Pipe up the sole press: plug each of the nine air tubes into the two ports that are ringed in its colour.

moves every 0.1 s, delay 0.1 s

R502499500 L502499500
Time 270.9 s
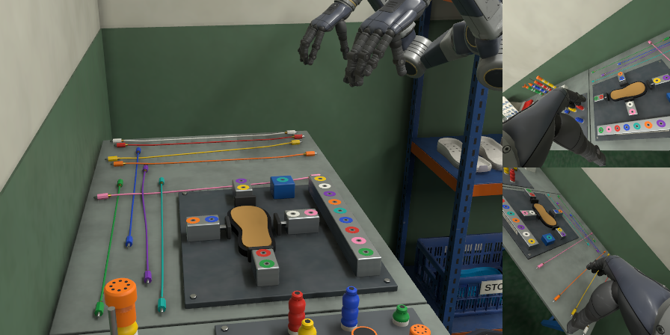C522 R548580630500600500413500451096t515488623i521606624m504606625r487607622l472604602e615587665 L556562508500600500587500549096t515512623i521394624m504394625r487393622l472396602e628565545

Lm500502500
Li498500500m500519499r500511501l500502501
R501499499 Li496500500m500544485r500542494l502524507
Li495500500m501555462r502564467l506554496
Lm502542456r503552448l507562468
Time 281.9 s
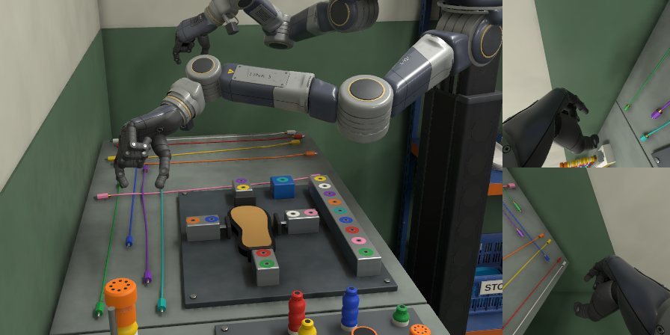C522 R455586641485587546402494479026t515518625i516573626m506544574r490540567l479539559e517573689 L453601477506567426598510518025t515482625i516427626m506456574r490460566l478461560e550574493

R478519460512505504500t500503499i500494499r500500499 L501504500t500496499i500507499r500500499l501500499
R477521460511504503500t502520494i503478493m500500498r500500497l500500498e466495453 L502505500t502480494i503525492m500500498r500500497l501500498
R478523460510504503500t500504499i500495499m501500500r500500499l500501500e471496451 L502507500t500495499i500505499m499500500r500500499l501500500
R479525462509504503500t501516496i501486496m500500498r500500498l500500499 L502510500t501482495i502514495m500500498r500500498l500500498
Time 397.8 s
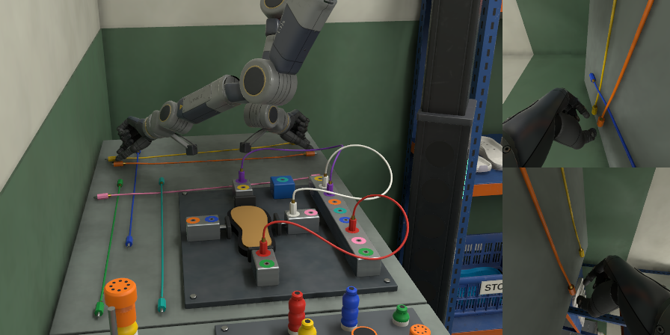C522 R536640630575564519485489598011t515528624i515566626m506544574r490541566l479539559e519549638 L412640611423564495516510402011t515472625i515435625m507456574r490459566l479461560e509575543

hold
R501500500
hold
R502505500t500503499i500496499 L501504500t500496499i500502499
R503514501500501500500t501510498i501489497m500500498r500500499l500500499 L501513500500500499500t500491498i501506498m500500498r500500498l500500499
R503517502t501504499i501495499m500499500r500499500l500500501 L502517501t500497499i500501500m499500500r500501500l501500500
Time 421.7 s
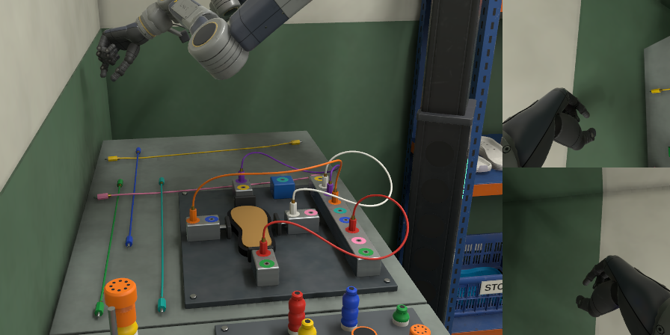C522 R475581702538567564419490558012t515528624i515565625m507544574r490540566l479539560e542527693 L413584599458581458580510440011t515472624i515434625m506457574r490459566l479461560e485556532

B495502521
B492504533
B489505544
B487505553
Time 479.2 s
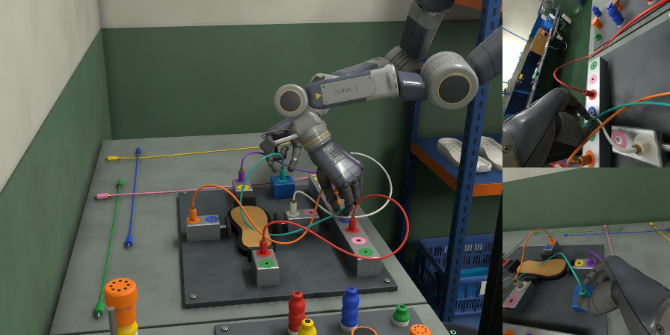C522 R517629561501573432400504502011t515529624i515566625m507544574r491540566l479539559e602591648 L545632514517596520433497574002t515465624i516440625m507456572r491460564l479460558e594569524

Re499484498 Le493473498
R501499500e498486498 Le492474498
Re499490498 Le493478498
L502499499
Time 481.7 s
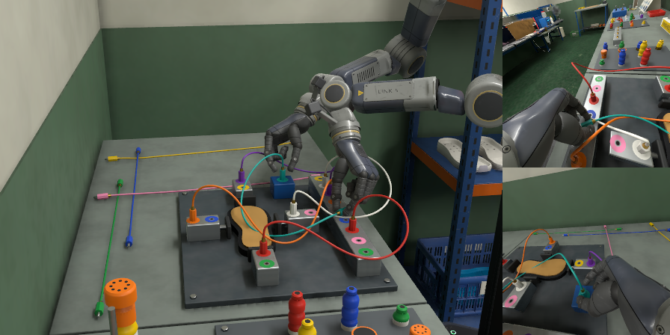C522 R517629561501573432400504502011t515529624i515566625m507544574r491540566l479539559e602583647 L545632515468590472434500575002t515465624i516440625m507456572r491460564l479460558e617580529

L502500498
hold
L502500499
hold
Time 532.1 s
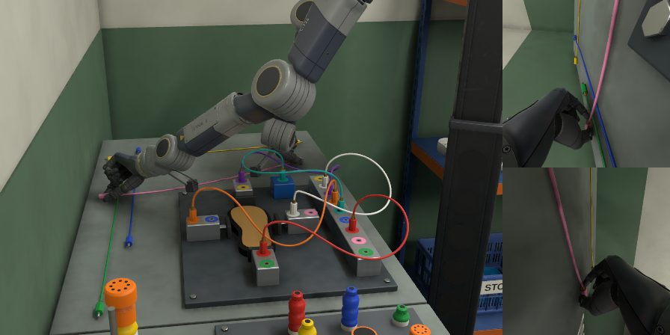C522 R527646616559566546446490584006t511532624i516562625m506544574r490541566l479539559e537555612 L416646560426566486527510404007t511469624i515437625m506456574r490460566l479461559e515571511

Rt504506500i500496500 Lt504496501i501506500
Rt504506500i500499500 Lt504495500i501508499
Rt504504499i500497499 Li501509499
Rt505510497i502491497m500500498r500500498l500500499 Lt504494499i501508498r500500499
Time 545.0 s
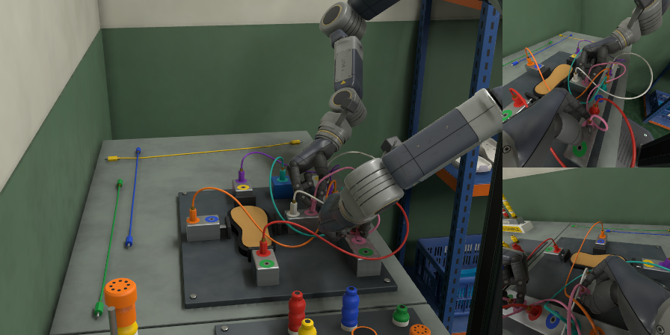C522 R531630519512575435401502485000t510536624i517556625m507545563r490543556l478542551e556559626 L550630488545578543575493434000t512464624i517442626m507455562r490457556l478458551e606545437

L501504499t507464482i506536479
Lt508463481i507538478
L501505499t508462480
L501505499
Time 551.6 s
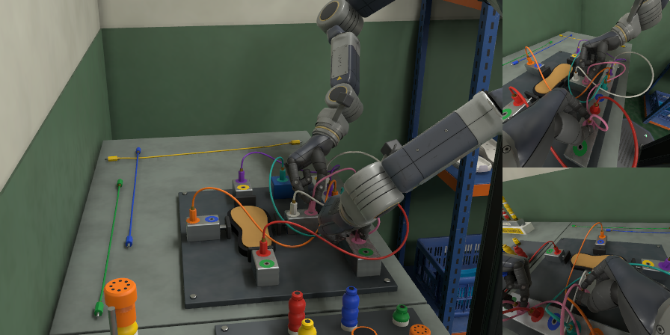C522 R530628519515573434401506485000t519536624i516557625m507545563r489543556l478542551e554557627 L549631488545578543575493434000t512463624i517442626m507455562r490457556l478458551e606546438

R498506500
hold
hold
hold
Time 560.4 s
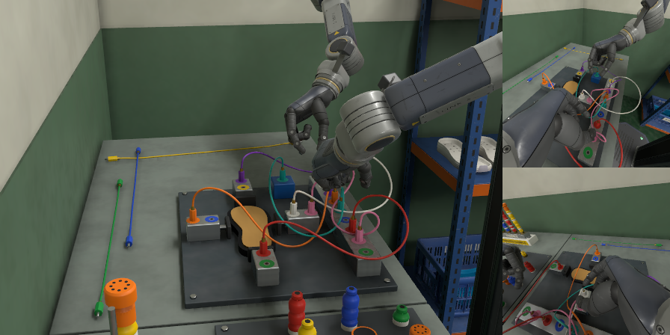C522 R529603525514574434401505485011t515528625i515565625m507544574r490540566l479539559e545537636 L545603483545578543575493434012t515472624i516434626m507456571r490460565l478460558e608529431

R501499501 L501500501m499500502l501500501
Lm499500502l501500501
B502498502
Ll500501501 B509492508
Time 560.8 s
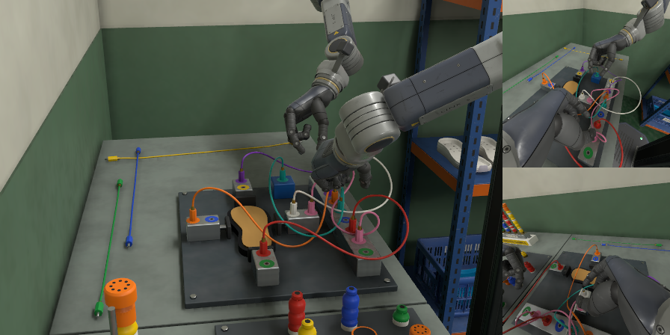C522 R529603525514574434401505484011t515528625i515565625m507544574r490540566l479539559e545537636 L545603483545578543575493434011t515472624i516434626m506457574r490460566l479460559e608529431

B519483516
B529475524
B537468531
B543463535
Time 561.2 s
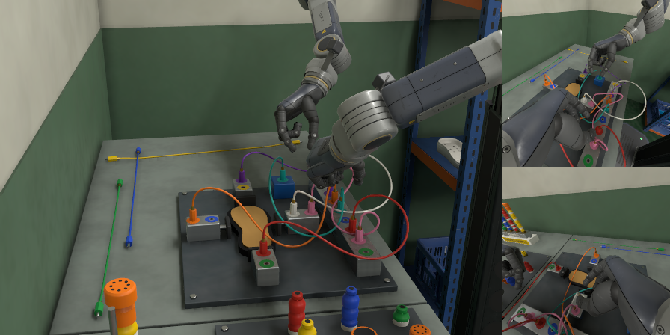C522 R521603530518574435403504478011t515528625i515565625m507544574r490540566l479539559e529537642 L540603489542578547580493440011t515472624i516434626m506457574r490460566l478461560e606529441

B546461538
B547461538
B545462537
B540466534
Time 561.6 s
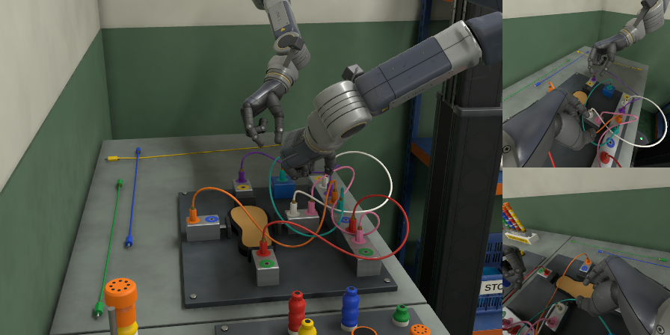C522 R506603537525573437405505468011t515528625i515565625m507544574r490540566l479539559e507537648 L529603498537578550585493448011t515472624i516434626m506457574r490460566l478461560e602529455

B534471529
B526478522
B516486514
B506494506
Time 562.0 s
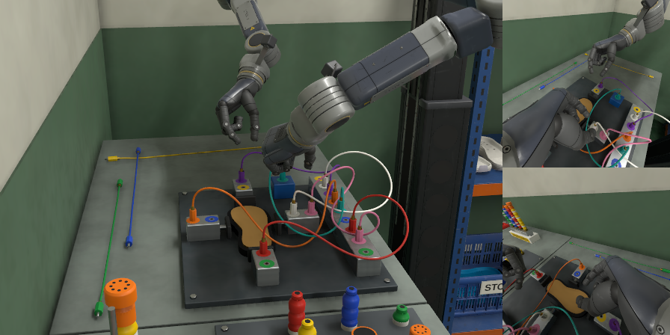C522 R495603541530573439408505460011t515528625i515565625m507544574r490540566l479539559e485537651 L521603504533578553589493455011t515472624i516434626m506457574r490460566l478461560e597529468

hold
hold
hold
hold
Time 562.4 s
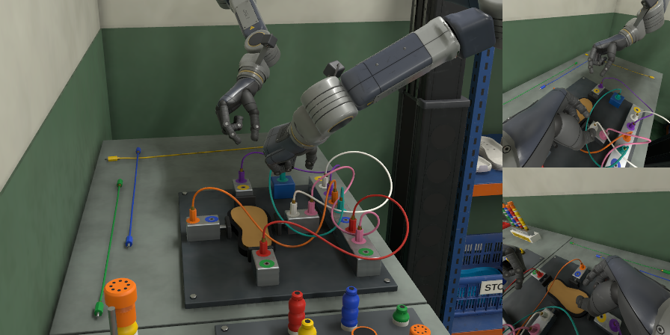C522 R496603540530574440409505460011t515528625i515565625m507544574r490540566l479539559e483537652 L523603504532578554589493456011t515472624i516434626m506457574r490460566l478461560e597529469

hold
hold
hold
R503499500500500500500
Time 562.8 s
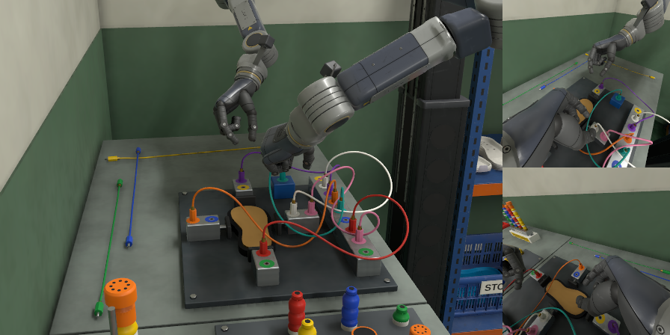C522 R495604541530574439409505460011t515528625i515565625m507544574r490540566l479539559e483537652 L521603504533578553589493456011t515472624i516434626m506457574r490460566l478461560e596529469

hold
R500499502501500501500 L500499501499500501500
R497497505506501503500 L497497502494497504500
R494494508512503506500 L494494503488494507500
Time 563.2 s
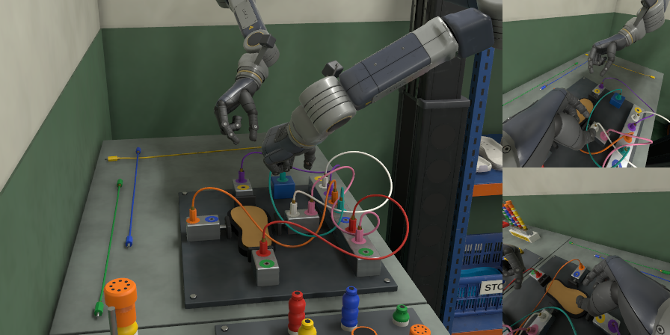C522 R495603541529575441408505460011t515528625i515565625m507544574r490540566l479539559e482537651 L521603504531579552590494456011t515472624i516434626m506457574r490460566l478461560e596529469

R492494512515503508500 L492494504486493508500
R490495516516503508500e490467477 L489496504485493508500
R487497519516503507500e492466480 L486497504485493507500
R485498520516503507500 L483497504485493507500
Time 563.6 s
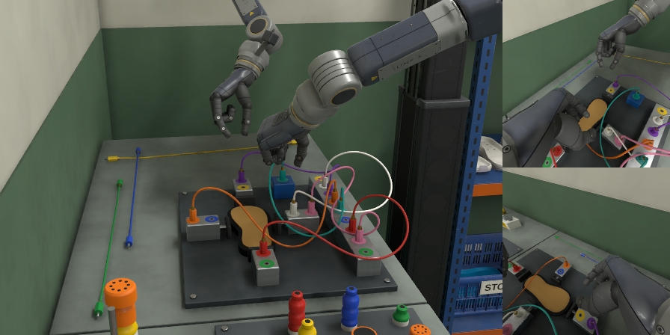C522 R490602547518589458406502465011t515528625i515565625m507544574r490540566l479539559e478524643 L516602504517592536594495467011t515472624i516434626m506457574r490460566l478461560e601524471

R483498522516503507500 L481498504485493507500
R483498523515503506500 L481499505485493506500
R484499521513503506500e499482491 L483498506487495505500
R486499519512503505500e500484490 L484498507490496505500e488507496
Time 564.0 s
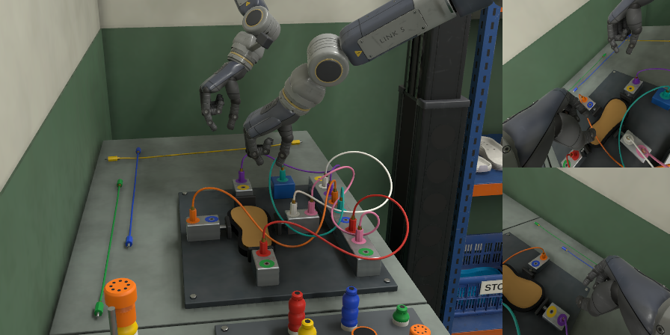C522 R482601557507597479405500470011t515528625i515565625m507544574r490540566l479539559e476513638 L507602505507599516597497477011t515472624i516434626m506457574r490460566l478461560e594513466

R487499518511502504500e500486492 L484499505490495505500e502533504
R484499522512503505500e500487494 L481499503488494505500e505551510
R480500527515503506500e500487496 L476499502485493505500
R476500530516503506500e500492500 L472500504483493505500
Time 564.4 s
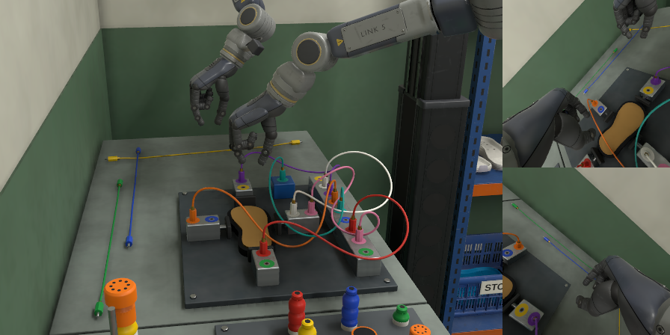C522 R474601566498600497403498474011t515528625i515565625m507544574r490540566l479539559e476507634 L499602506499600500599501485011t515472624i516434626m506457574r490460566l478461560e592524467

R474501532516503506500e500502504 L470501504483493504500
R473502534517503506500e499506509 L469501505483493504500
R473502534517504505500e499510509 L469501505482493504500e462543519
R472502535516504505500e500511509 L468502505482493503500e459539522
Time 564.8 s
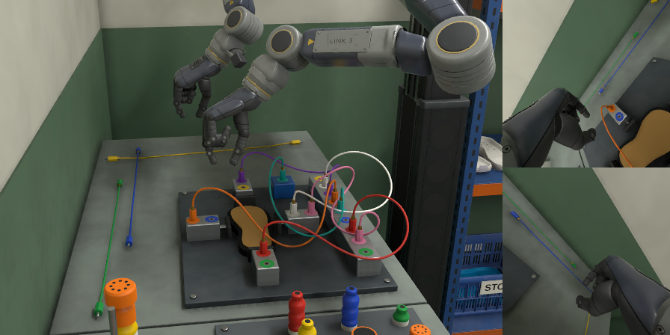C522 R462602581490597522403495478011t515528625i515565625m507544574r490540566l479539559e476506636 L485602506495597475600504495011t515472624i516434626m506457574r490460566l478461560e581547472

R472503536516503505500e500511511 L468503505483493503500
R471504538516503505500e501518512 L467504506483494502500
R470505538516503505500e501516510 L466505506483494502500
R470506538516503505500e502518511 L465506506484494502500
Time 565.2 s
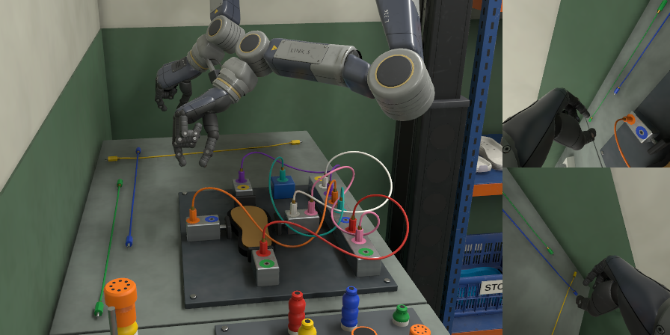C522 R446604599484586548402492482011t515528625i515565625m507544574r490540566l479539559e476513642 L468604507497586448600507506011t515472624i516434626m506457574r490460566l478461560e556562483

R470508538515503504500e503521513 L465508505485494501500
R470509538514503504500e504522512 L466509504486495501500
R471511538513502504500e505524511 L466511505487496501500
R472515537511502503500e507526513 L467514504489496501500
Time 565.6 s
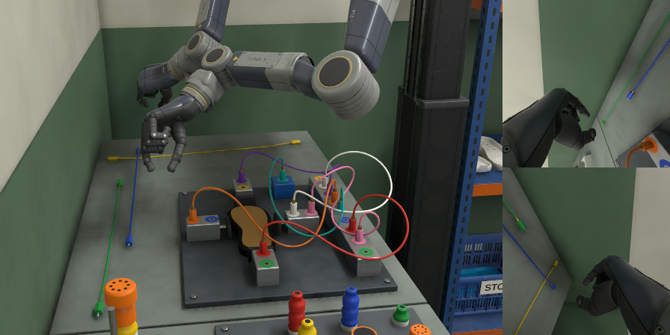C522 R434607614482574565402491484011t515528625i515565625m507544574r490540566l479539559e477520646 L455607508501574433599509512011t515472624i516434626m506457574r490460566l478461560e541563491

R473520535508501502500e508528511 L468519504491497500500
R476527531505501502500e510529508 L472527503495499500500
R480534526e512532504 L477534502498500501500
R488540517 L485540500
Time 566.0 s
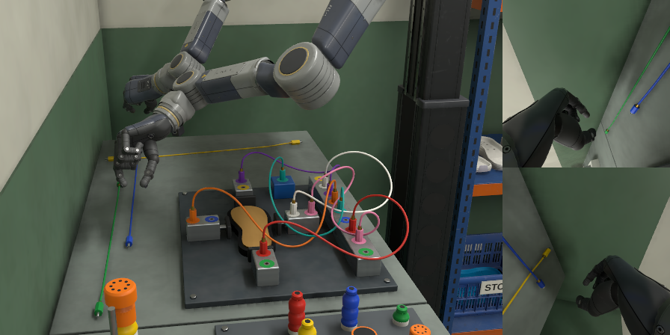C522 R422617629482566573402490485011t515528625i515565625m507544574r490540566l479539559e481532651 L442617509505566425598510515011t515472624i516434626m506457574r490460566l478461560e525562502

R494543509 L493544500
R498542503 L498543500
R501538500499499500500 L500538500
R502524499 L501524500
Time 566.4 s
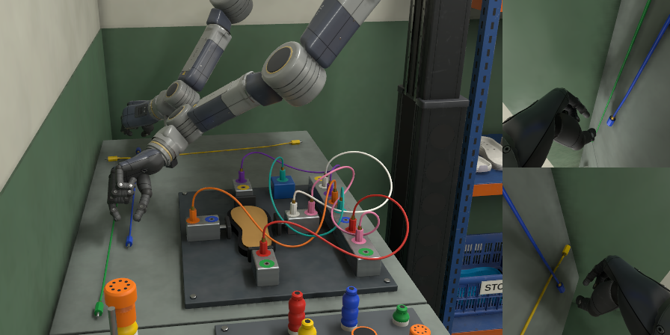C522 R419636633482566573402490485011t515528625i515565625m507544574r490540566l479539559e486546646 L438636509504566425598511515011t515472624i516434626m506457574r490460566l478461560e520564513

R501509499 L501509500
hold
hold
hold
hold
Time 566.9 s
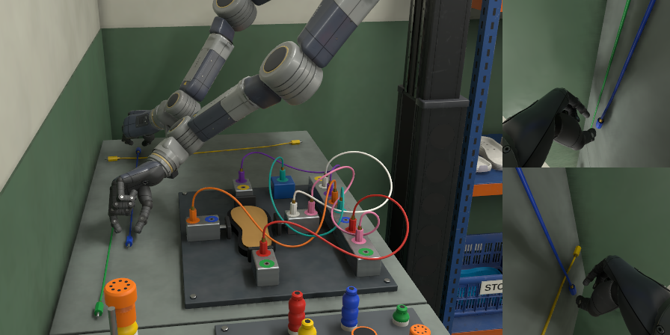C522 R419640633482567572402490485011t515528625i515565625m507544574r490540566l479539559e489550643 L438640509504566425598511515011t515472624i516434626m506457574r490460566l478461560e519564518

R501498499
L501498499
hold
hold
hold
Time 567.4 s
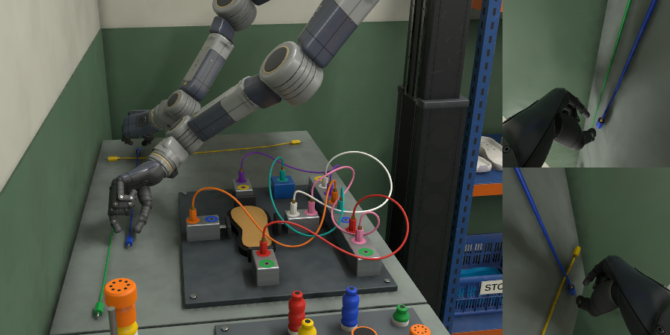C522 R419640633482567572402490485011t515528625i515565625m507544574r490540566l479539559e488550643 L438640509504566425598511515011t515472624i516434626m506457574r490460566l478461560e519564517

R501508501t500503499i500499500 L502508500t501499500i500502500
R501517501t500507498i501495499m500500499r500500499l500500499 L502517501501501499500t501491498i501509497m500500499r500500499l501500499
R502517501t500502500i500498500m499500500r500501500l500500501 L502517501t500498500i499502500m500499500r500501500l501500500
R501511500500500501500t500502500i500498500l500501500 L501511500500500500500t501492498i501508498m500499499r500500499l500500499
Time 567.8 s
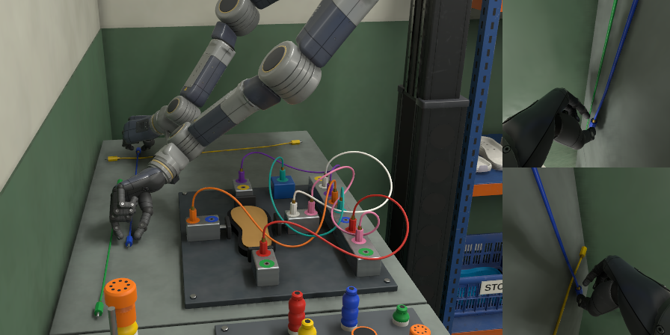C522 R419645633482567572402490485006t515532624i515563625m507544574r490540566l479539559e490553640 L438645509504567426599510514005t515468623i516439624m506457574r490460566l479461559e519565520

R501505500t501505499i501495499m500500498r500501498l500501499 L502505500t500503501i499497501m500500501r500500501l500500501
Rt503498500i500501500m500500501r500499500l501500500 Lt503496500i500504499m500500499r500500499l500499500
Rt504496501m500500501r500499500l500499501 Lt504491498i502510497m500500497r500500497l501499498
Rt505495502i499503501
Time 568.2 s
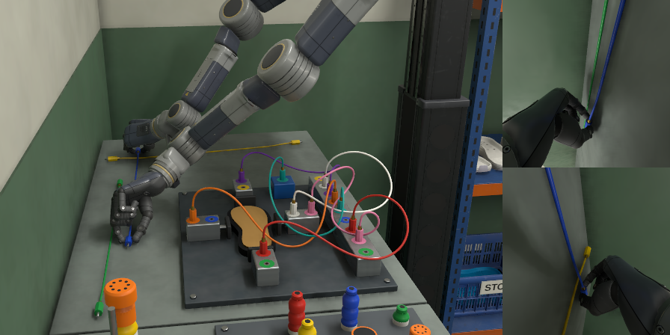C522 R419646633481566573402489485004t512533623i516562625m506543573r490540565l479539559e492556636 L438646509504566425599510514002t512465623i516439625m506456573r490460565l479461559e518565524

Lt504494499i501508498m500500497r500500497l501500497
Rt504501500i500497499l500500499 Lt503497500i500505499m500500497r500500497l500500498
Rt504503501i501495500l501500500 Lt503495499i500506498m500500497l500500498
Rt504504501 Lt504490497i502511496m500500497r500500497l500500498
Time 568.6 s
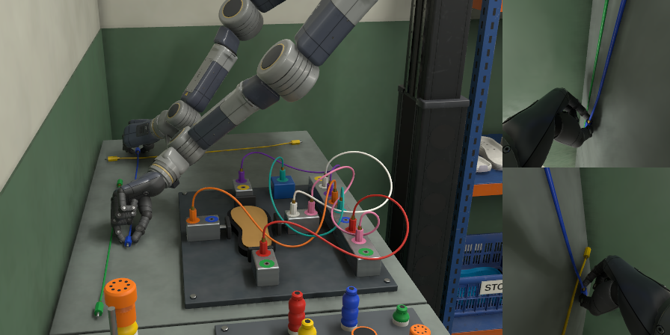C522 R419646633481566573402489485004t511533624i516561625m506543574r490540566l478539559e492556636 L438646509504566425599510514002t512465623i516441625m506456569r490460561l479460555e518565524

Ri500497501 Lt504487496i502514495m500500497l500499498
Rt504501500i500498500 Lm500500497r500499497l500499498
Rt504507497i501492497m500500499r500501499l500501499 Lt504487496i502515495m500500497l500499498
Rt505513496i502486495m500500497r500500497l500500497 L502502500m500500497l500499498
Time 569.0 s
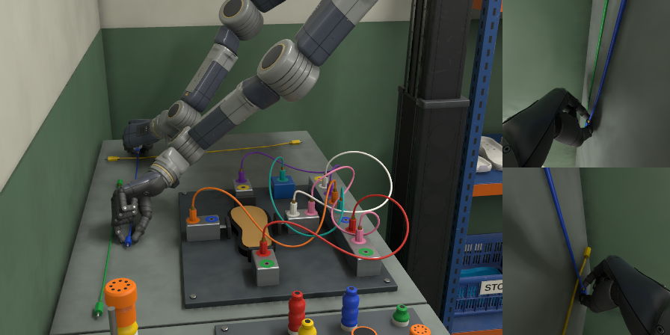C522 R419646633481566573402489485003t511534625i515560626m506543574r490540566l479539560e492556636 L438646509503566425599510514001t512464623i516441625m506456566r490460558l478459553e518565524

Rt505517494i503484493l501500497 Lm500499498r500499498l500499498
R502501501i503484494m500500497r500500497l501500497 L502501500
R502500501m500500497r500500497l501501497 L502500500
R502498501m500500497r500500497 L502498500t504486496r499498499
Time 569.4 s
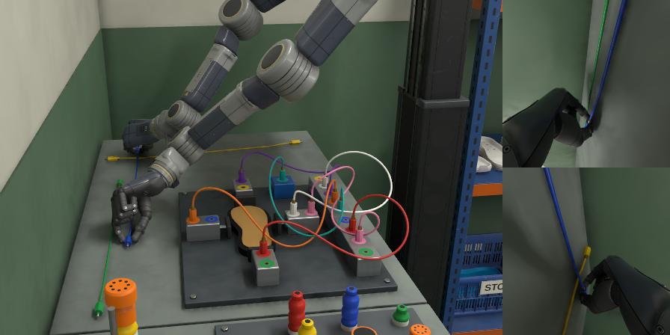C522 R418646633481566573402489485000t512536624i516559625m506544571r490540562l479539556e492556636 L438646509504566425598510514001t512464623i516441625m506455563r490459556l478458551e518565524

R503495500m500500497r500500497l500500498e496494502 L502495500
R502490499m500500497r500500497l500500498 L502490500t504488497i502512496
R502484498t503511497i501489496m500500497l500500498 L502485502t502493498i501506498m500500499
R502479497t502506499i500493498m500500497r500501498l500501498 L502480503t502495498i501505498e500496486
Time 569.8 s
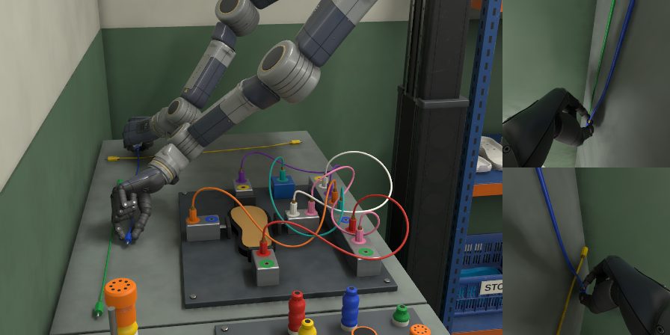C522 R419644633482567572402489485000t513536624i516559625m506544567r490540559l479540553e490553638 L438644509504567426599510514002t513465624i516441625m506455563r490457556l478458551e519565521

R502479497m500500497 L501479503m500500501r500500501
R502487499m500501498r499502499l500501499 L501486502
Rt502508498 Ll501500501
hold
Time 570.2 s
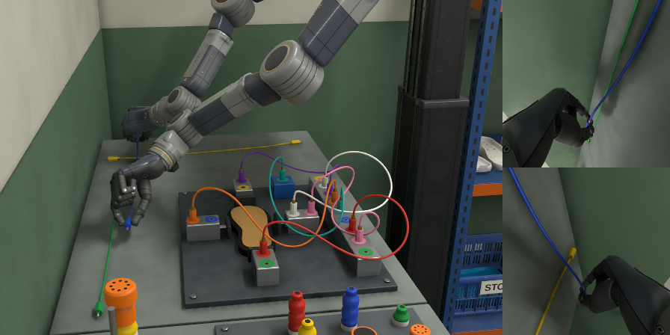C522 R419637631481567572402489485002t513535624i516559625m506545564r490541557l479541552e487548643 L438637510504567426599510514003t514465623i516441625m506455564r490457556l478458551e519563516

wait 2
R501499500
R501500500 L501500500
hold
Rt500508498r500501500 L501500501t500494499
